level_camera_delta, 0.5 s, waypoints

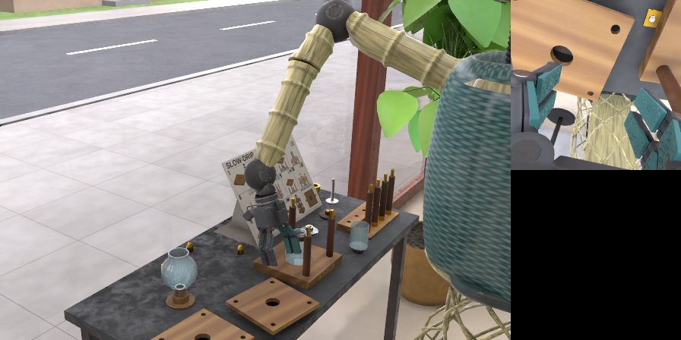R 80 783 1379, 26 93 -25, 71 -1 70, 83. Base. Camera 919, 0 36 93, 100 -1 0

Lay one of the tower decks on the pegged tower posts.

R523563466498502499499 B500500500
